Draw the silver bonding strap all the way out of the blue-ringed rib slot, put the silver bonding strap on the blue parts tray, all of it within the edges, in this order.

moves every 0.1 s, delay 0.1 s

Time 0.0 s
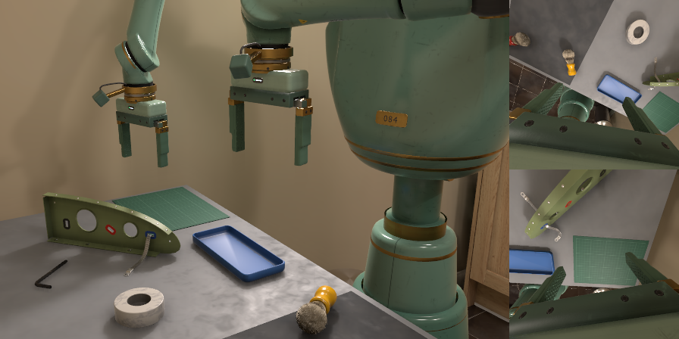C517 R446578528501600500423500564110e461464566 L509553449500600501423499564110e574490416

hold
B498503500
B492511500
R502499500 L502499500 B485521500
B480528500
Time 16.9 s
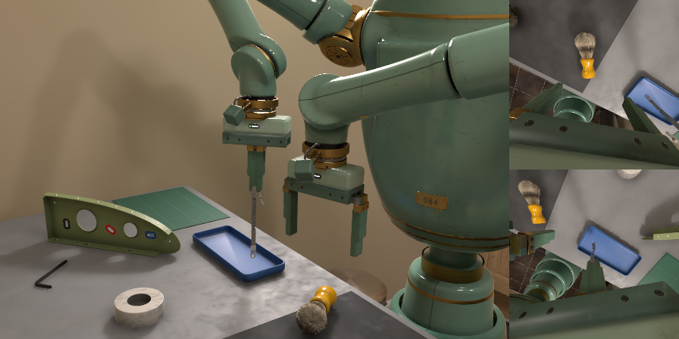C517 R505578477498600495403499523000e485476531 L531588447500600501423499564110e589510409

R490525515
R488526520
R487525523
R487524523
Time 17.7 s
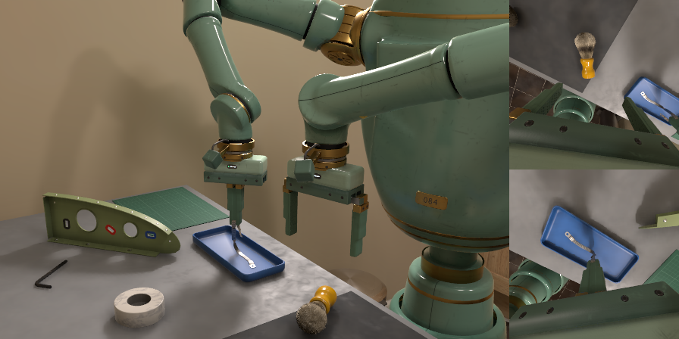C517 R495600492500600495403501523000e477492542 L531588447500600501423499564110e589510409

R495515510
R495516510
R496514508
R498508505
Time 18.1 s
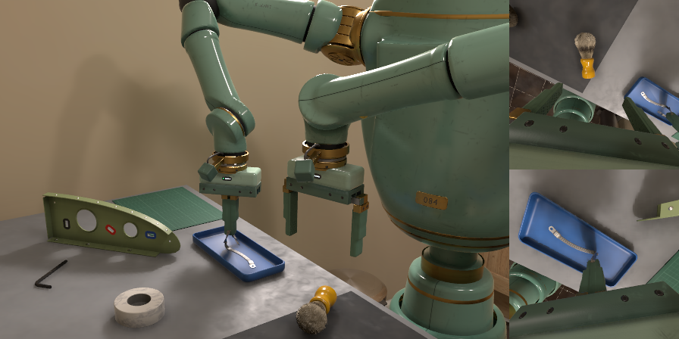C517 R492608498499600495403500523000e476498544 L531588447500600501423499564110e589510409

hold
R500499500
hold
hold
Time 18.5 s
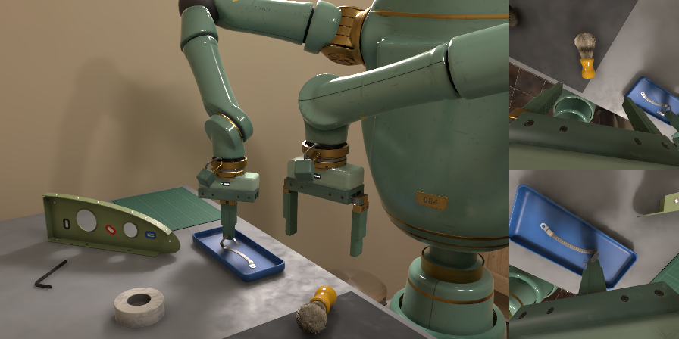C517 R491609498499600495403500523000e476499545 L531588447500600501423499564110e589510409

hold
R501500500500500500526
hold
hold
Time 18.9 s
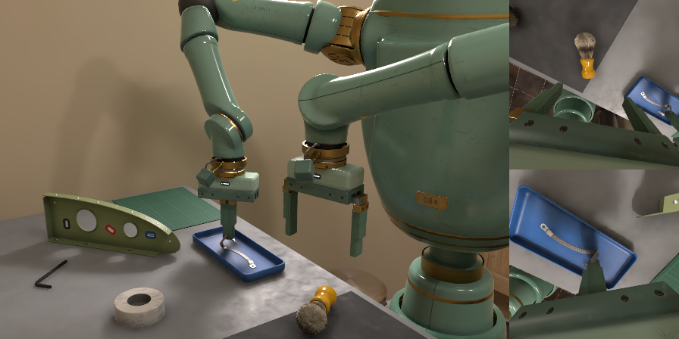C517 R491609498499600495403500523004e476499545 L531588447500600501423499564110e588510409

hold
R500494500
R500485500
R501476501
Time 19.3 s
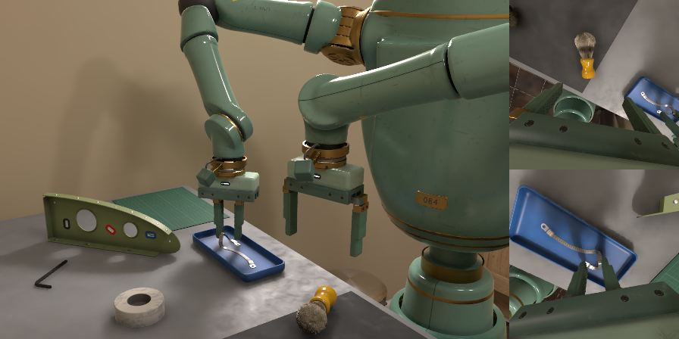C517 R491609498499600495403500523026e476498545 L531588447500600501423499564110e588510409

R502471502499500501500
R503467504e508482522
R504462506e511481524
R505463506501500500500e512479520
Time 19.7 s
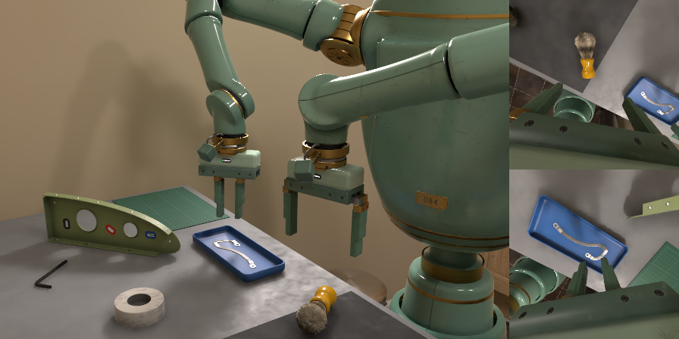C517 R492594499498600494403500523026e480489555 L531588447500600501423499564110e589510409

R505470506e511484515
R503481504
hold
hold
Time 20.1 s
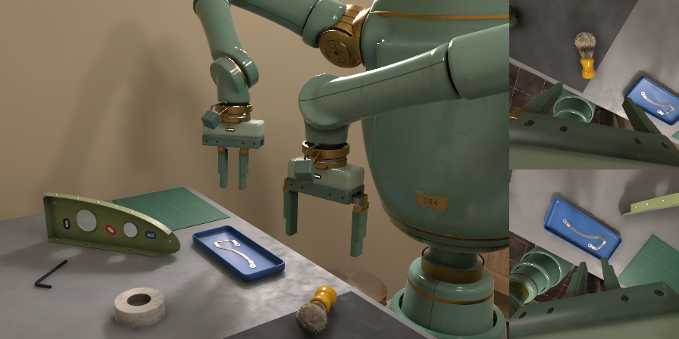C517 R494583501498600494403500523026e483484561 L531588447500600501423499564110e589510409

hold
R501499500
hold
hold
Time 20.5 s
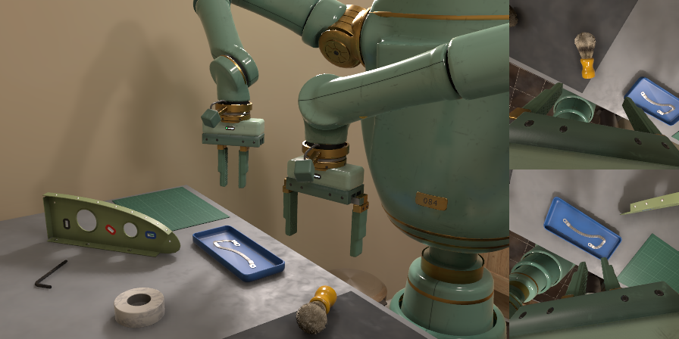C517 R494583501499600495403500523026e483484560 L531588447500600501423499564110e588510409

hold
hold
hold
hold
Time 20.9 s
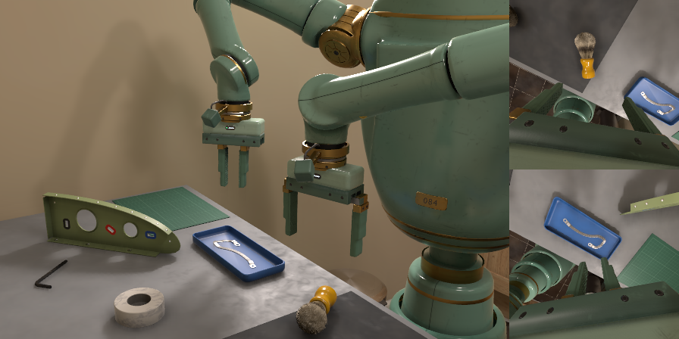C517 R494583501499600495403500523026e483484560 L531588447500600501423499564110e588510409

hold
hold
hold
hold
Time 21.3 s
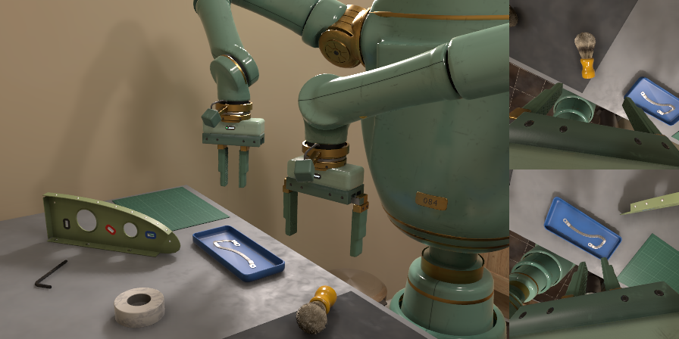C517 R494583501499600495403500523026e483484560 L531588447500600501423499564110e588510409

done
